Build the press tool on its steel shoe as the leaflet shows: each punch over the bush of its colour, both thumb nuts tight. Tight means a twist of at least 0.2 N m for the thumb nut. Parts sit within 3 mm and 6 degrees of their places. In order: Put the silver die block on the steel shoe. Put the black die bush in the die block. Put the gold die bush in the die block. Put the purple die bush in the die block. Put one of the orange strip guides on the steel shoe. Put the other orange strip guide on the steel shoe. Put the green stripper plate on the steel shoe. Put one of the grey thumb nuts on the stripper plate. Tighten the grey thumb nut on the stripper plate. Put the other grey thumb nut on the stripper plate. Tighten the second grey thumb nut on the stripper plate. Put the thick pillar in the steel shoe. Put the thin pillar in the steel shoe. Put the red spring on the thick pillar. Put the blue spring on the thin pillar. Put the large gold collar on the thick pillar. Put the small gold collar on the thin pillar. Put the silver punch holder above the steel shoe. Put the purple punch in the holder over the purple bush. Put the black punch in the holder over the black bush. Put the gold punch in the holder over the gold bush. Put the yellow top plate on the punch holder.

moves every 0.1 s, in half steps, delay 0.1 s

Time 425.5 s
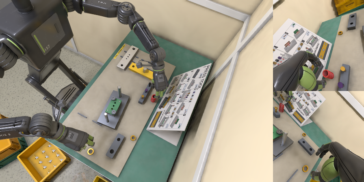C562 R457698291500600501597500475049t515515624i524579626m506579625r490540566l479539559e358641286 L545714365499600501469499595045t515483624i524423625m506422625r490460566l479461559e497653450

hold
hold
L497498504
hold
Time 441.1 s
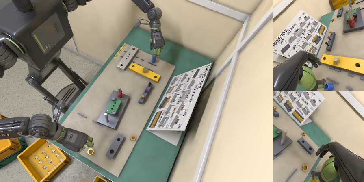C562 R457698291500600500597500475049t515515624i524579626m506579625r490540566l479539559e357642286 L544707433500600500468500595042t515482625i524425625m506425625r490460566l479461560e484646507

L520534531
L508516516
hold
L498498501
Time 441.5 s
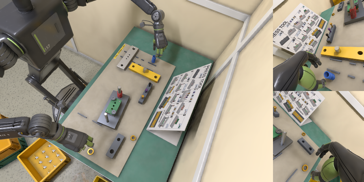C562 R457698291500600500597500475049t515515624i524579626m506579625r490540566l479539559e357642286 L549715440500600500468500595042t515482625i524425625m506425625r490460566l479461560e485649507

hold
L498500501
L496514502
L495530503
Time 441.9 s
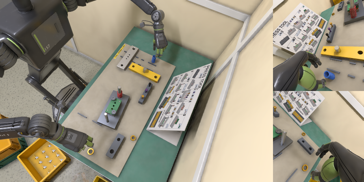C562 R457698291500600500597500475049t515515624i524579626m506579625r490540566l479539559e357642286 L549715440500600500468500595042t515482625i524425625m506425625r490460566l479461560e485649507

L495536503
L496534500
L497534499
L498532501
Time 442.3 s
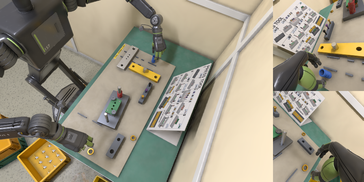C562 R457698291500600500597500475049t515515624i524579626m506579625r490540566l479539559e357642286 L548724440500600500468500595042t515482625i524425625m506425625r490460566l479461560e485652506

L498520501
hold
hold
hold
hold
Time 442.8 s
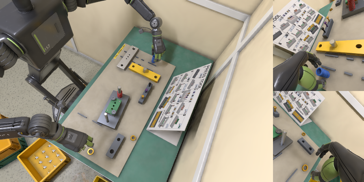C562 R457698291500600500597500475049t515515624i524579626m506579625r490540566l479539559e357642286 L548727440500600500468500595042t515482625i524425625m506425625r490460566l479461560e485654505

Lt500494500i500504500m500505500
hold
Lt500494500i500505500m500505500
Lt500495500i500504500m500505500
Lt500495500i500504500m500505500
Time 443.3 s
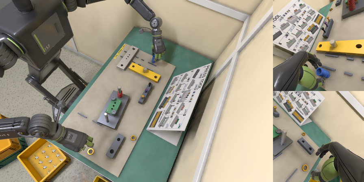C562 R457698291500600500597500475049t515515624i524579626m506579625r490540566l479539559e357642286 L548727440500600500468500595030t515476625i524430625m506431625r490460566l479461560e485654505

Lt500495500i500504500m500505500
Lt500495500i500504500m500505500
Lt500495500i500504500m500505500
Lt499500499i500505500m501500500
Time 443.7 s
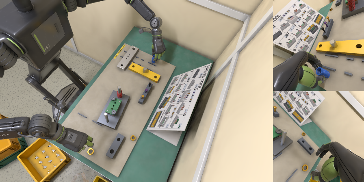C562 R457698291500600500597500475049t515515624i524579626m506579625r490540566l479539559e357642286 L548727440500600500468500595020t516471625i524435625m506436625r490460566l479461560e485654505

Lt500497499i500501500m500501500
Lt500492498i499501500m500503499r500500499l500500499
Lt501489498i499502499m499504498r500500497l500500497
Lt501492498
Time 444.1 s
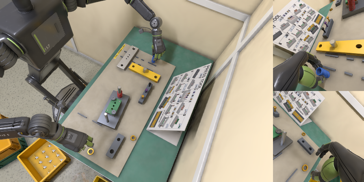C562 R457698291500600500597500475049t515515624i524579626m506579625r490540566l479539559e357642286 L548727440500600500468500595019t515470625i524435626m506437626r490460566l479461559e485654505

Lr500500497l501500497
Lr500500497l501499497
L497498499
Lr500499497l500499498
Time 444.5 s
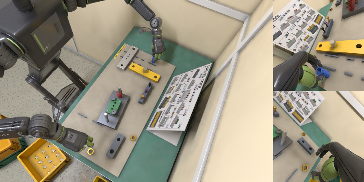C562 R457698291500600500597500475049t515515624i524579626m506579625r490540566l479539559e357642286 L548727440500600500468500595018t515470624i524435625m506437625r490460561l479461555e485654505

hold
hold
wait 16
Lt500494499m500503500r500499499l500499500
L498486501
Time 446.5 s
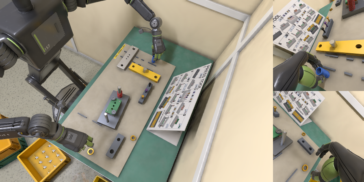C562 R457698291500600500597500475049t515515624i524579626m506579625r490540566l479539559e357642286 L548727440500600500468500595018t515470624i524435625m506437625r490459559l479460554e485654505

L496468502e499482503
L495442498e497472508
L494420492e495468509
L488412481t500493498i499504499m500504498l500500499e498468505
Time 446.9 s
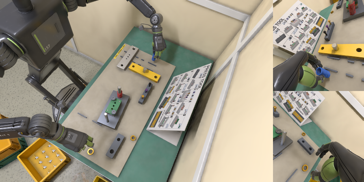C562 R457698291500600500597500475049t515515624i524579626m506579625r490540566l479539559e357642286 L548719440500600500468500595019t515470625i524435625m506437626r490458559l479459553e485651506

L485414470t500492498r500500499
L480426459t500491498i499505499r500499498l500500499
L475440454500502500500l500499499
L469452451l500499499
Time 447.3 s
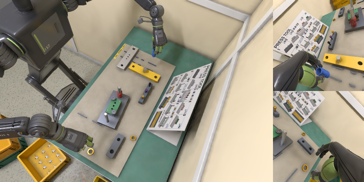C562 R457698291500600500597500475049t515515624i524579626m506579625r490540566l479539559e357642286 L544702433500600500468500595018t515470625i523436625m506437625r490457557l478459552e485644507

L465458442500502500500r500500499
L458460434500504500500e514476475
L457464430e516474470
L454468425498502501500e518478464
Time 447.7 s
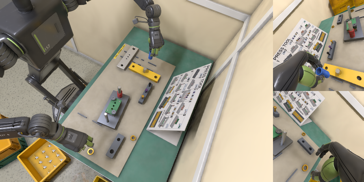C562 R457698291500600500597500475049t515515624i524579626m506579625r490540566l479539559e357642286 L537693419500600500470500596018t515470625i523436626m506437625r490457556l478458551e486640504

L449472420498502501500e520480459
L448474421500504500500e520478454
L449478423e518478451
Re503494501 L449484425500502500500e517480449
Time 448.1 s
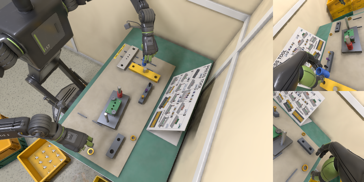C562 R457698291500600500597500475049t515515624i524579626m506579625r490540566l479539559e357642286 L526687402500600500472500596018t515470625i523436626m506437625r490457556l478458551e490635495

L450488426498504501500e517482445
L453486427
L456488428499504498500
L455488426500504500500
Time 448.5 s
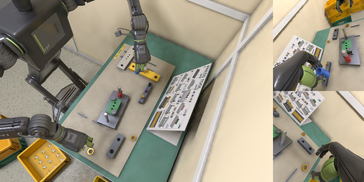C562 R457698291500600500597500475049t515515624i524579626m506579625r490540566l479539559e357641286 L516685385500600500475500597018t515470625i523436626m506437625r490457556l478458551e494631484

L455488426500504500500
L453490427500504500500e506482430
L450490426497504499500e500482428
L451492428497504499500e498486428
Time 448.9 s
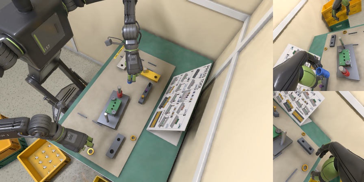C562 R457698290500600500597500475049t515515624i524579626m506579625r490540566l479539559e357641286 L506683368500600501478499598018t515470625i523436626m506437625r490457556l478458551e496627469

L452496430500504500500
L453498432500504500500
L453504432
L453508432497504499500
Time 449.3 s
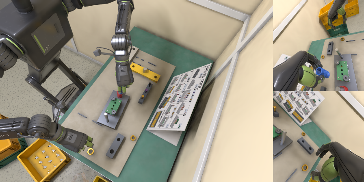C562 R457698290500600500597500475049t515515624i524579626m506579625r490540566l479539559e357641286 L495683351500600501481499598018t515470625i523436626m506437625r490457556l478458551e495625453

L452512430e483502424
L450514431498504501500e479504421
L449514432500504500500e475510423
L454512442499504498500e476512434
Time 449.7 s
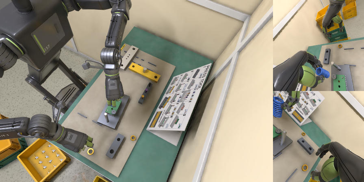C562 R457698290500600500597500475049t515515624i524579626m506579625r490540566l479539559e357641286 L485686335499600500484500599018t515470625i523436626m506437625r490457556l478458551e491625437

L465510457e480510450
L480506477
L490502494
hold
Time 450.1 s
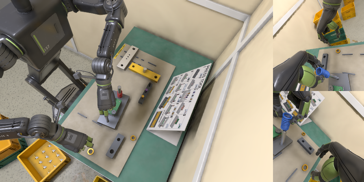C562 R457698290500600501597500475049t515515624i524579626m506579625r490540566l479539559e358641286 L478689326500600500485500599018t515470625i523436626m506437625r490457556l478458551e487627426

hold
L499496503
L498498501
L498502501
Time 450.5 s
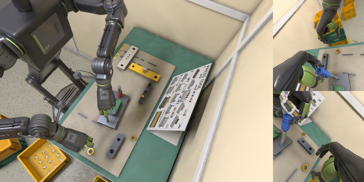C562 R457698291500600500597500475049t515515624i524579626m506579625r490540566l479539559e358640286 L478689326500600500485500599018t515470625i523436626m506437625r490457556l478458551e487627425

L499506503
L499508503
L499508503
L499508503
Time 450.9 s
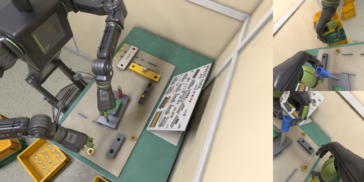C562 R457698290500600500597500475049t515515624i524579626m506579625r490540566l479539559e358640286 L478691326500600500485500599018t515470625i523436626m506437625r490457556l478458551e487628425

L497510504
L497510504
L499508503
L499508503
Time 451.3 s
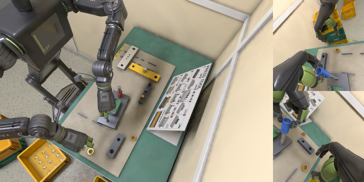C562 R457698290500600500597500475049t515515624i524579626m506579625r490540566l479539559e358640286 L478693326500600500485500599018t515470625i523436626m506437625r490457556l478458551e487630425

L498508505
L498506505
hold
hold
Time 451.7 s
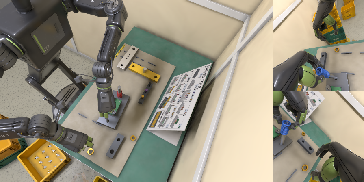C562 R457698290500600500597500475049t515515624i524579626m506579625r490540566l479539559e358640286 L478695326500600500485500599018t515470625i523436626m506437625r490457556l478458551e487631425

L499498503
hold
L499498503
hold
hold
L498496505
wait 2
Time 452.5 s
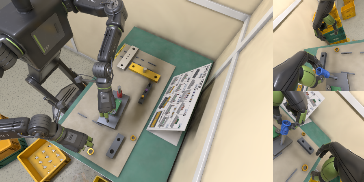C562 R457698290500600500597500475049t515515624i524579626m506579625r490540566l479539559e358640286 L478696326500600500485500599018t515470625i523436626m506437625r490457556l478458551e487631425

hold
L500504504
L499514503
L499524503
L499530503
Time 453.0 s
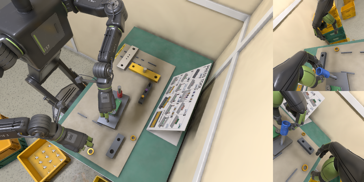C562 R457698290500600500597500475049t515515624i524579626m506579625r490540566l479539559e358640286 L478697326500600500485500599018t515470625i523436626m506437625r490457556l478458551e487632425

L497532504e497516490
L495530503e497514490
L497530504e498516492
L499528503e498518492
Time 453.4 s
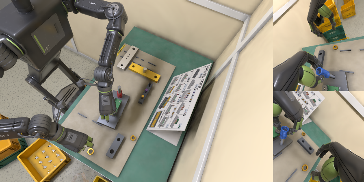C562 R457698290500600500597500475049t515515624i524579626m506579625r490540566l479539559e358641286 L478705326500600500485500599018t515470625i523436626m506437625r490457556l478458551e487635423

L500530504e498520492
L500530504e499520494
L499528503e498522492
L499528503e498522492
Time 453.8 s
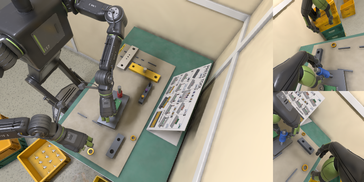C562 R457698290500600500597500475049t515515624i524579626m506579625r490540566l479539559e358641286 L478712326500600500485500599018t515470625i523436626m506437625r490457556l478458551e487639422

L500530504e498520492
L497528504
L499522503
L499516503e501524497
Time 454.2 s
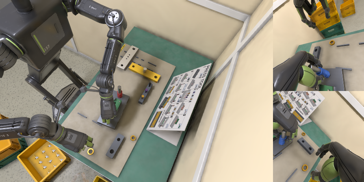C562 R457698290500600500597500475049t515515624i524579626m506579625r490540566l479539559e358640286 L478719326500600500485500599018t515470625i523436626m506437625r490457556l478458551e487643421

L499508503
L500500504
hold
hold
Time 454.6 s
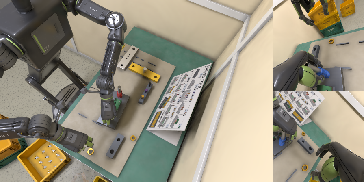C562 R457698290500600500597500475049t515515624i524579626m506579625r490540566l479539559e358640286 L479721326500600500485500599018t515470625i523436626m506437625r490457556l478458551e487646421

L499498503t501494499i500504499m500503499
L499500503t500498500i500501500m500501500
Lt500501500i500499500m500499500
Lt500503500i500496500m500496500
Lt500505500i500494500m500494500
